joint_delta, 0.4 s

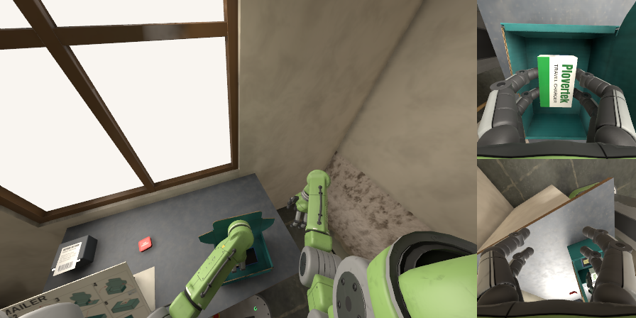R joints 26 -15 63 52 62 -140 -136, 425 -331 145, -9 20 -98, -96 23 14, 82, tips 18 -49 147, 18 49 147, -18 49 146, -18 -49 146. L joints -47 -27 51 72 40 -125 -84, 305 -23 84, -1 9 -100, 100 9 0, 49, tips 18 32 147, 18 -32 146, -18 -32 146, -18 32 146. Torso joints 822. Base. Camera 113 -13 891, 70 -10 -71, -14 -99 0

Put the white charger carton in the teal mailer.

R500499501501500500500501t500500500i500500500m500500500r500499500 L506548415463435616433485t500486497i500523494m500523494r500479494 B500500500
